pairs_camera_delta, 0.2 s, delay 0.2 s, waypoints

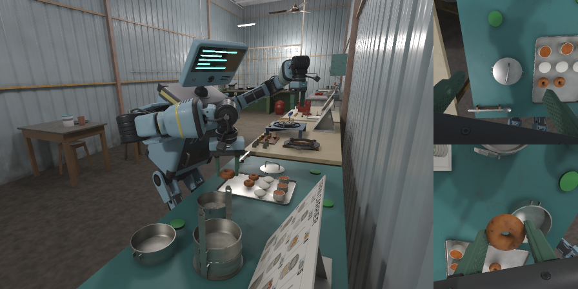R 36 94 803, 3 91 42, -100 3 1, 50. L 416 -200 1224, 3 96 28, -65 23 -72, 110. Base. Camera 534, -3 -96 -28

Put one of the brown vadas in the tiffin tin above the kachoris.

R: position x=-26 y=-18 z=-89 rotation rx=-0.4 ry=+0.5 rz=+0.4 grip=-2 | L: position x=+0 y=+0 z=+0 rotation rx=+0.0 ry=-0.1 rz=+0.2 | base forward=+0 left=+0 turn_left=+0.0
